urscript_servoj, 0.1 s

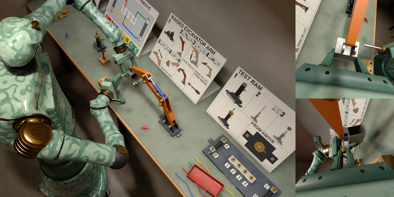R joints 60 17 -103 109 -23 -57 6, 408 134 165, 64 76 -13, 10 -25 -96, 13. L joints 100 53 -125 104 116 -30 152, 480 189 118, 22 -55 -81, -93 -36 0, 56. Torso joints 377. Base. Camera 304 -711 1267, 15 52 -84, 96 -29 0
servoj([1.0452, 0.2980, -1.8005, 1.9071, -0.3973, -0.9936, 0.1116]) # right
rq_move(226) # right
servoj([1.7429, 0.9288, -2.1796, 1.8173, 2.0202, -0.5253, 2.6573]) # left
rq_move(126) # left
set_torso([0.377])
set_base([0.000, 0.000, 0.0000])

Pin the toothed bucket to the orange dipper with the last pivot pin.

servoj([1.0511, 0.2943, -1.7968, 1.8994, -0.3929, -0.9864, 0.1110]) # right
rq_move(255) # right
servoj([1.7442, 0.9152, -2.1809, 1.8145, 2.0139, -0.5192, 2.6703]) # left
rq_move(149) # left
set_base([0.000, 0.000, -0.0001])
